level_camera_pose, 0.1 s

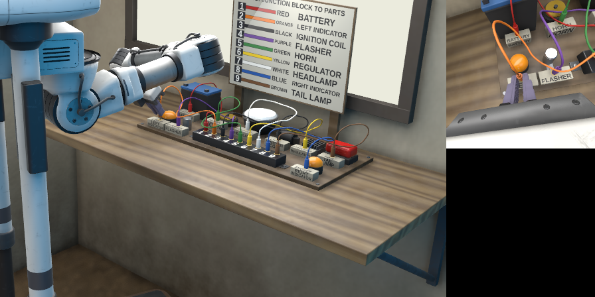R -163 662 2020, 41 77 49, 77 0 -63, 10. Base. Camera 727, 2 36 93, 100 -5 0
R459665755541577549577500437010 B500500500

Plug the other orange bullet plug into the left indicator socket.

R460667755540577549577500437000
